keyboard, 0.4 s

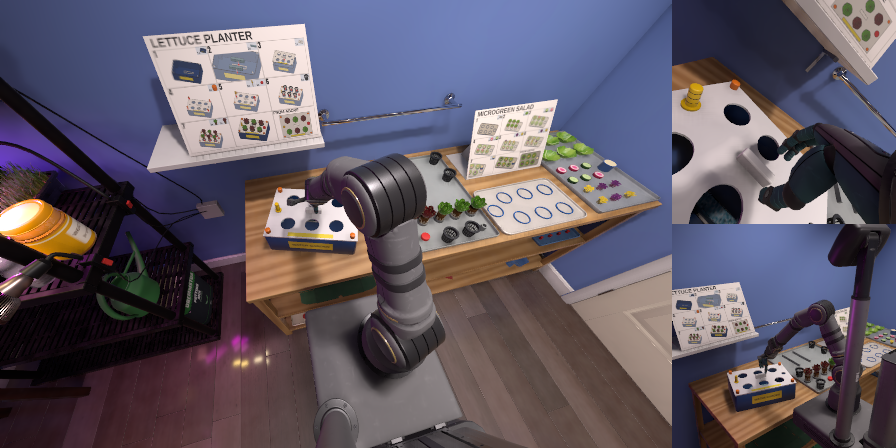R -67 607 513, -5 100 2, 2 -2 100, 45, tips 12 10 104, 20 68 105, 6 69 105. Base. Head -13 55. Camera 1517, 0 82 58, 100 0 0

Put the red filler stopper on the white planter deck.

> d91 f11 s10 e16
